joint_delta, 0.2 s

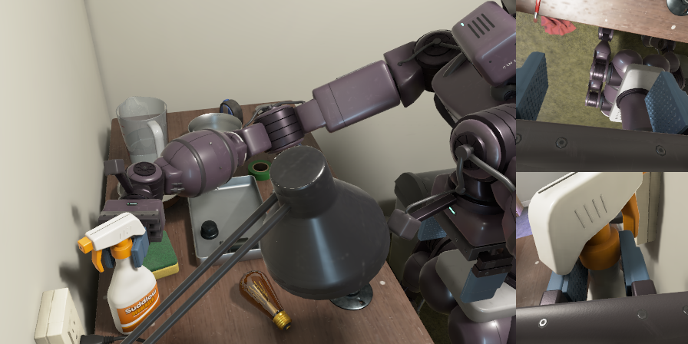R joints 102 30 -38 54 135 -45 100, 926 76 157, 19 98 1, 98 -19 0, 32. L joints 87 95 -13 142 117 -105 77, 503 265 247, 0 0 -100, 0 -100 0, 94. Torso joints 60. Camera 827 612 681, -17 -79 -59, -98 21 0

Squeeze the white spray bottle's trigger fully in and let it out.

R479543452612478656568468 L499501501501501501500500
